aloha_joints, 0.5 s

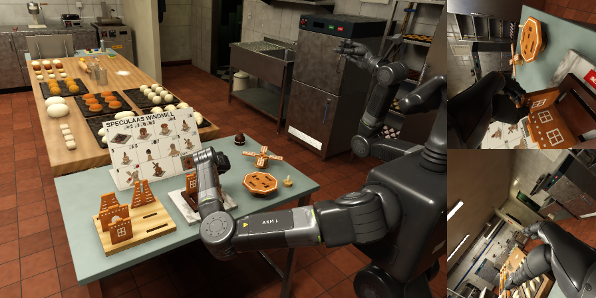R joints 74 9 -9 122 -1 -96 101, 499 -195 615, 85 52 12, 51 -85 9, 96, tips 15 -12 123, 21 106 124, 4 106 125, -13 107 122, -28 104 102. L joints 58 50 -49 83 92 -52 -89, 613 256 139, 69 0 -73, 1 100 1, 5, tips 15 -33 125, 24 -55 125, 5 -53 126, -10 -43 56, -22 -42 50. Torso joints 333. Base. Camera -274 781 812, 74 -47 -48, -52 -85 4
[1.016, 0.866, -0.863, 1.450, 1.611, -0.913, -1.548, 0.05, 0.015, -0.033, 0.125, 0.024, -0.055, 0.125, 0.005, -0.053, 0.126, -0.010, -0.043, 0.056, -0.022, -0.042, 0.050, 1.287, 0.163, -0.157, 2.124, -0.020, -1.673, 1.764, 1.00, 0.015, -0.012, 0.123, 0.021, 0.106, 0.124, 0.004, 0.106, 0.125, -0.013, 0.107, 0.122, -0.028, 0.104, 0.102, 0.333, 0.000, 0.000, 0.000]

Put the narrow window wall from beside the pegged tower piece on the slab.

[1.029, 0.848, -0.901, 1.398, 1.635, -0.927, -1.649, 0.00, 0.014, -0.047, 0.120, 0.022, -0.049, 0.123, 0.006, -0.045, 0.122, -0.010, -0.043, 0.056, -0.021, -0.041, 0.051, 1.282, 0.163, -0.157, 2.127, -0.021, -1.672, 1.765, 1.00, 0.015, -0.012, 0.123, 0.021, 0.106, 0.124, 0.004, 0.106, 0.125, -0.013, 0.107, 0.122, -0.028, 0.104, 0.102, 0.334, 0.000, 0.000, 0.000]
